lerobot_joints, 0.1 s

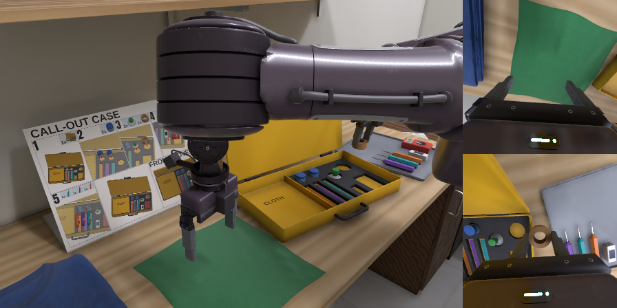R joints 85 89 -106 106 -62 -11 123, 398 -464 873, 15 -6 -99, -31 -95 1, 45. L joints 99 51 -116 106 -71 1 143, 452 244 906, 0 0 -100, 0 -100 0, 110. Torso joints 761. Base. Camera 80 684 1365, 53 -72 -44, -80 -59 0
{"right_j1.pos": 84.7, "right_j2.pos": 88.7, "right_j3.pos": -105.6, "right_j4.pos": 105.6, "right_j5.pos": -62.0, "right_j6.pos": -11.3, "right_j7.pos": 123.0, "right_grip.pos": 41, "left_j1.pos": 99.0, "left_j2.pos": 51.2, "left_j3.pos": -115.5, "left_j4.pos": 105.5, "left_j5.pos": -70.6, "left_j6.pos": 0.6, "left_j7.pos": 143.2, "left_grip.pos": 100, "t1.pos": 761.1, "forward.pos": 0.0, "left.pos": 0.0, "turn_left.pos": 0.0}

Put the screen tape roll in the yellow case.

{"right_j1.pos": 82.0, "right_j2.pos": 81.6, "right_j3.pos": -105.9, "right_j4.pos": 107.1, "right_j5.pos": -60.8, "right_j6.pos": -14.4, "right_j7.pos": 133.5, "right_grip.pos": 38, "left_j1.pos": 99.0, "left_j2.pos": 51.1, "left_j3.pos": -115.5, "left_j4.pos": 105.5, "left_j5.pos": -70.6, "left_j6.pos": 0.6, "left_j7.pos": 143.2, "left_grip.pos": 100, "t1.pos": 761.0, "forward.pos": 0.0, "left.pos": -0.1, "turn_left.pos": 0.0}
